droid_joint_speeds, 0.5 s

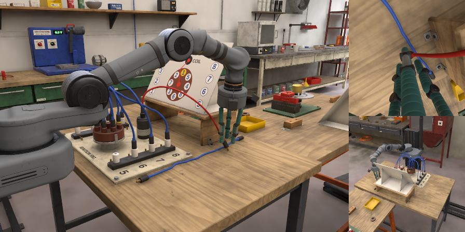R joints 7 3 60 53 -13 77 130, 725 -62 53, 7 13 -99, -27 96 11, 33. Torso joints 732. Base. Camera -45 -748 446, 58 76 -29, 79 -61 -1

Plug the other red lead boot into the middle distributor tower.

[0.00, 0.00, 0.07, -0.05, 0.02, -0.01, -0.02, 1.00, 0.000, 0.000, 0.000, 0.000]
